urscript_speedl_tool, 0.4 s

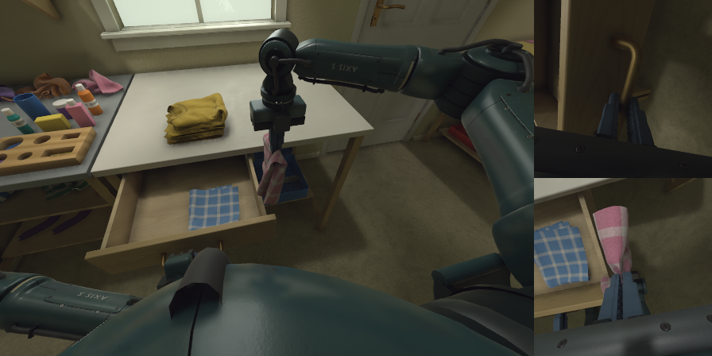R 22 331 393, 0 100 0, 97 0 23, 3. L -178 509 179, -16 71 69, 17 71 -69, 12. Base. Head -14 48. Camera 1226, 0 75 66, 100 0 0

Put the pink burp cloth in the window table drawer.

speedl(in_tool([0.004, -0.084, 0.039, -0.07, 0.01, 0.00]), a=5) # right
rq_move(254) # right
speedl(in_tool([0.000, 0.000, 0.000, 0.00, 0.00, 0.00]), a=5) # left
rq_move(255) # left
set_base([0.000, 0.000, 0.000])
set_head([0.00, 0.00])
